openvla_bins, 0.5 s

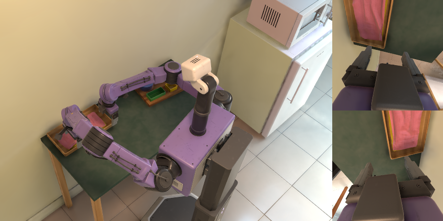R -291 28 1916, -16 54 83, -67 -67 31, 91. L -439 132 1822, -16 54 83, 67 67 -31, 88. Base. Camera 1672, 7 -63 -78

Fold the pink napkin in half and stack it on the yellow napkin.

131 127 123 126 128 128 254 131 127 122 126 129 127 255 128 128 128
